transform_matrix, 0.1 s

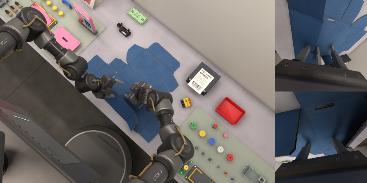R 480 7 19, 5 54 -84, -100 9 -1, 70. L 431 57 62, 41 -36 -84, 89 -4 46, 70. Base. Camera 244 -231 1222, 20 17 -97, 62 -79 -1
right matrix: -0.068 -0.996 0.055 0.480 -0.839 0.087 0.537 0.007 -0.540 -0.009 -0.842 0.019; gripper: 0.070
left matrix: 0.193 0.889 0.414 0.431 0.933 -0.035 -0.359 0.057 -0.305 0.456 -0.836 0.062; gripper: 0.070
base: 0.000 0.000 0.000

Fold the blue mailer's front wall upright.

right matrix: -0.070 -0.996 0.055 0.484 -0.841 0.089 0.534 0.006 -0.537 -0.009 -0.844 0.016
left matrix: 0.197 0.882 0.428 0.434 0.932 -0.033 -0.362 0.057 -0.305 0.471 -0.828 0.060
base: 0.000 0.000 -0.001
